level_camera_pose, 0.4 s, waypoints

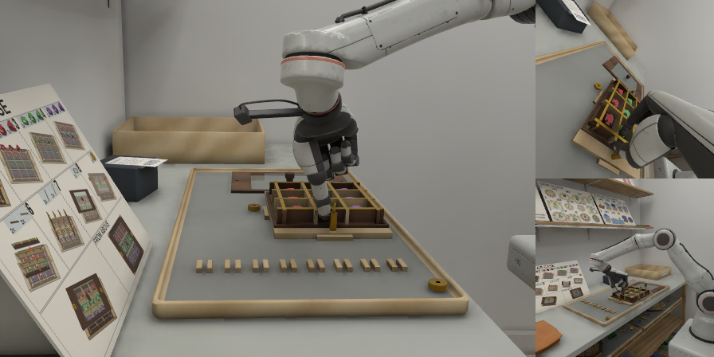R 102 267 935, 23 97 7, 1 -8 100, 5, tips 23 47 176, 23 83 178, 9 64 89, -14 61 79, -33 60 72. Base. Camera 332, 0 23 97, 100 -2 0
R525567484523597507501492600005t500500500i500500500m500500500r500500500l500500500 B500500500

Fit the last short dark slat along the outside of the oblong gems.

R526560484523597507501493600004t498501500i499501500m500500503r500497504l502498505
